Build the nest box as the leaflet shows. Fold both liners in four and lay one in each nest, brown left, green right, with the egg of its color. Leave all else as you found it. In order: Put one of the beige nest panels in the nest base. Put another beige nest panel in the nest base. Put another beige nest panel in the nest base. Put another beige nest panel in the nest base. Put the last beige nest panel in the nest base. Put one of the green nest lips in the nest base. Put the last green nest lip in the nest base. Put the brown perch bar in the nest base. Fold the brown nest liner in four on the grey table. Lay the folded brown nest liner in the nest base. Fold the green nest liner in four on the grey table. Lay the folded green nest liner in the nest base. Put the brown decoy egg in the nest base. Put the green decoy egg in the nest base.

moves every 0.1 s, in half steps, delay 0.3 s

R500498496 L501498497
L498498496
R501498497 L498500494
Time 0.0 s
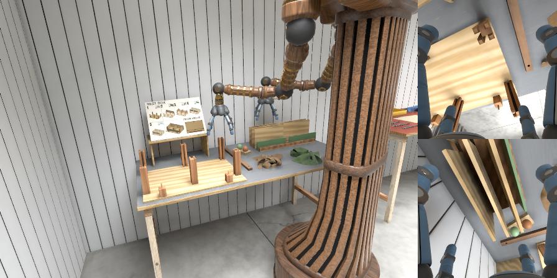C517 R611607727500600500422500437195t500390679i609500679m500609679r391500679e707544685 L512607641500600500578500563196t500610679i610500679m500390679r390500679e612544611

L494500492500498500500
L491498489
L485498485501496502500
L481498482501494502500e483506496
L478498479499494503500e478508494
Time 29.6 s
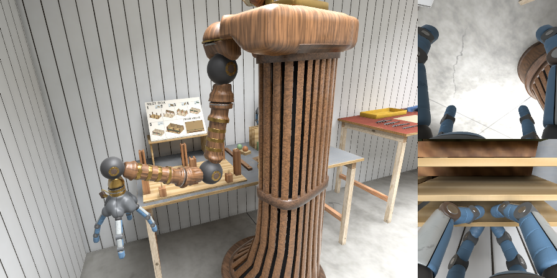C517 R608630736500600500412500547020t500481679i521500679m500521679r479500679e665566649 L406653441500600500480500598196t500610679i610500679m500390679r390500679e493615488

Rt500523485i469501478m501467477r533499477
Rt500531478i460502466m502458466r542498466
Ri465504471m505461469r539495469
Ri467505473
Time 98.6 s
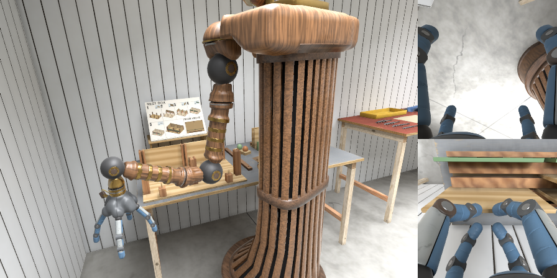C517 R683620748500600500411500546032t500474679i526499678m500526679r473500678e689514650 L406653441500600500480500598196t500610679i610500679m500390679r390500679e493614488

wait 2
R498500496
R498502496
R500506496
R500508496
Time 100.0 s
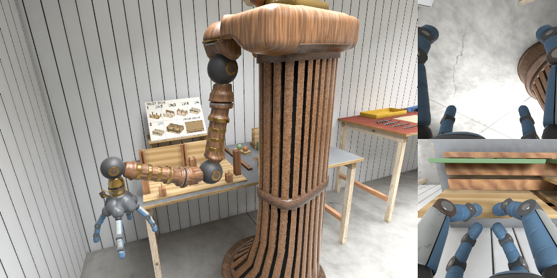C517 R683624747500600499411500546032t500474679i526499678m500526679r473500678e689517650 L406653441500600500480500598196t500610679i610500679m500390679r390500679e493614488

R499508498
R499508498
R498510496
R498508496e496502502
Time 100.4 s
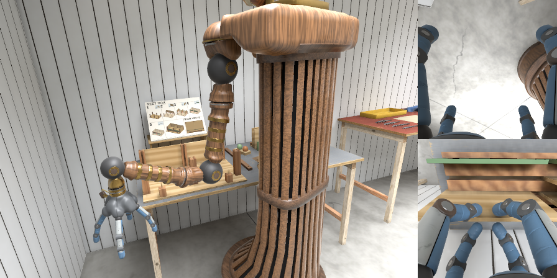C517 R683627747500600500411500546032t500474679i526499678m500526679r473500678e689518650 L406653441500600500480500598196t500610679i610500679m500390679r390500679e493614488

R499506498e495502504
R499504498e495504504
R498502496501502502500e498502501
hold
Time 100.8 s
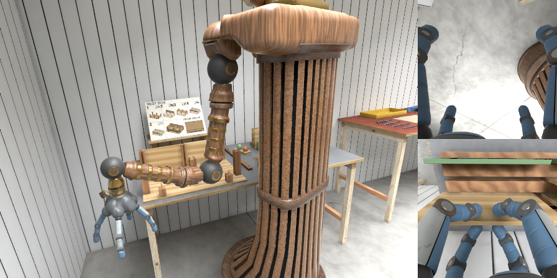C517 R683629747500600500411500546032t500474679i526499678m500526679r473500678e688520650 L406653441500600500480500598196t500610679i610500679m500390679r390500679e493614488

hold
hold
R499496498t500504500i496501500m500496500r504500500
Rt500505500
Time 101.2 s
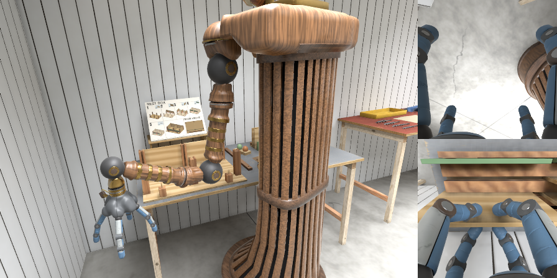C517 R683630747499600500412500547032t500474679i526499678m500526679r473500678e688520650 L406653441500600500480500598196t500610679i610500679m500390679r390500679e493614488

Rt500505500i496500500m500495500r504500500
Rt500505500i495500500m500495500r504500500
Rt500505500m500495500r504500500
Rt500505500i495500500m500495500r505500500
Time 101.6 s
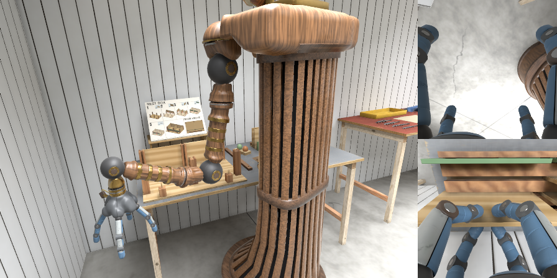C517 R683630747499600500412499547024t500479679i522500679m500523679r477500679e688520650 L406653441500600500480500598196t500610679i610500679m500390679r390500679e493614488

Rt500499500i495500500m500499500r505500500
Rt500499500i495500500r500499500
Rt500510495i488500493m501486493r512499493
Rt500522487i472501480m501470481r528499481
